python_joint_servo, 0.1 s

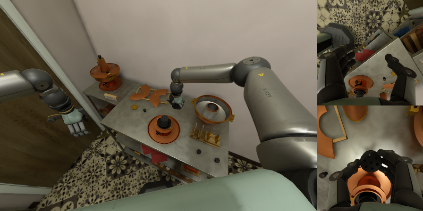R joints 95 28 -118 81 -65 -8 -91, 648 -235 123, 24 -16 -96, -57 -82 -1, 47, tips 0 -31 145, 23 26 146, 0 34 147, -23 26 146. L joints 112 56 -121 106 -75 8 -33, 503 340 210, 0 0 -100, 99 16 0, 74, tips 0 47 145, 23 -44 146, 0 -45 147, -23 -45 147. Torso joints 806. Base. Head -10 48. Camera 133 -12 730, 65 -11 -75, -17 -99 0
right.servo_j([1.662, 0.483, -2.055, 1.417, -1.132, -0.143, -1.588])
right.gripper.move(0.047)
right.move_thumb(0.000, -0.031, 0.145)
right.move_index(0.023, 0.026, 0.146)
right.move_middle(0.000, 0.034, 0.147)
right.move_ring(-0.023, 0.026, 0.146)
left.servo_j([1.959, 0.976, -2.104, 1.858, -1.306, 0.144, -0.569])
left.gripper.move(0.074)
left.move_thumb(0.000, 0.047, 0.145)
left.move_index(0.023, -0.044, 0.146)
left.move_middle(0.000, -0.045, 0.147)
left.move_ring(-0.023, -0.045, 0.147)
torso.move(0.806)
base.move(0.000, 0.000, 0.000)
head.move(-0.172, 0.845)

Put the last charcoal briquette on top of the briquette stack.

right.servo_j([1.714, 0.482, -2.006, 1.574, -1.232, -0.156, -1.446])
right.gripper.move(0.032)
right.move_thumb(0.000, -0.019, 0.142)
right.move_index(0.023, 0.023, 0.145)
right.move_middle(0.000, 0.020, 0.144)
right.move_ring(-0.023, 0.022, 0.145)
left.gripper.move(0.075)
